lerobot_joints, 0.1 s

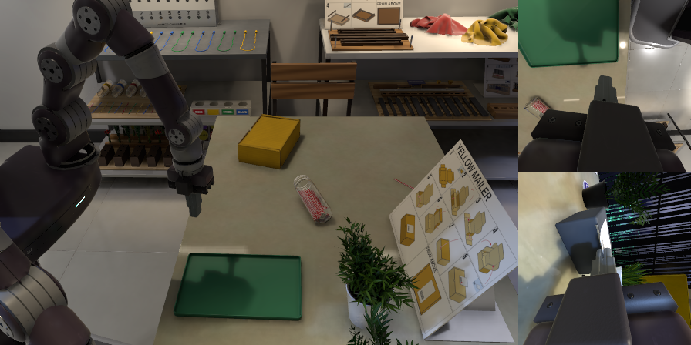R joints 16 69 48 37 -43 -63 -72, 674 -227 830, 92 36 -13, 12 4 99, 0. L joints -3 23 12 120 0 25 -88, 389 173 935, 0 0 -100, -100 2 0, 0. Torso joints 711. Base. Camera 805 -595 1628, -26 78 -57, 96 29 -3
{"right_j1.pos": 16.2, "right_j2.pos": 69.3, "right_j3.pos": 47.8, "right_j4.pos": 36.9, "right_j5.pos": -43.0, "right_j6.pos": -62.7, "right_j7.pos": -72.3, "right_grip.pos": 0, "left_j1.pos": -2.8, "left_j2.pos": 23.4, "left_j3.pos": 11.6, "left_j4.pos": 120.0, "left_j5.pos": -0.3, "left_j6.pos": 24.9, "left_j7.pos": -88.2, "left_grip.pos": 0, "t1.pos": 710.8, "forward.pos": 0.0, "left.pos": 0.0, "turn_left.pos": 0.0}

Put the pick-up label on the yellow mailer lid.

{"right_j1.pos": 16.1, "right_j2.pos": 69.4, "right_j3.pos": 47.6, "right_j4.pos": 37.0, "right_j5.pos": -43.0, "right_j6.pos": -62.0, "right_j7.pos": -71.9, "right_grip.pos": 0, "left_j1.pos": -2.8, "left_j2.pos": 23.5, "left_j3.pos": 11.5, "left_j4.pos": 119.9, "left_j5.pos": -0.3, "left_j6.pos": 25.1, "left_j7.pos": -88.2, "left_grip.pos": 0, "t1.pos": 710.6, "forward.pos": 0.0, "left.pos": -0.3, "turn_left.pos": 0.0}
